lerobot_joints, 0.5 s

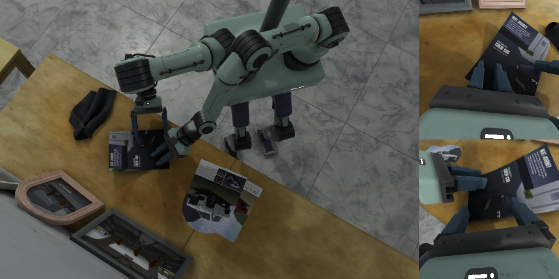R joints 65 38 -37 138 100 87 -6, 65 -460 765, 81 -13 -57, -15 -99 1, 94. L joints -81 82 -22 87 162 28 21, 163 -456 759, 21 -80 -56, -97 -25 0, 25. Torso joints 290. Camera 560 -388 2131, -29 9 -95, 25 97 1
{"right_j1.pos": 65.3, "right_j2.pos": 37.7, "right_j3.pos": -37.4, "right_j4.pos": 137.9, "right_j5.pos": 99.8, "right_j6.pos": 87.0, "right_j7.pos": -6.0, "right_grip.pos": 100, "left_j1.pos": -81.0, "left_j2.pos": 81.6, "left_j3.pos": -22.2, "left_j4.pos": 86.9, "left_j5.pos": 161.6, "left_j6.pos": 28.0, "left_j7.pos": 21.4, "left_grip.pos": 26, "t1.pos": 290.5}

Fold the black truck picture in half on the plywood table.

{"right_j1.pos": 65.1, "right_j2.pos": 34.8, "right_j3.pos": -38.7, "right_j4.pos": 136.1, "right_j5.pos": 97.5, "right_j6.pos": 86.0, "right_j7.pos": -2.0, "right_grip.pos": 100, "left_j1.pos": -80.8, "left_j2.pos": 82.1, "left_j3.pos": -22.1, "left_j4.pos": 86.5, "left_j5.pos": 161.5, "left_j6.pos": 27.2, "left_j7.pos": 21.5, "left_grip.pos": 26, "t1.pos": 290.3}
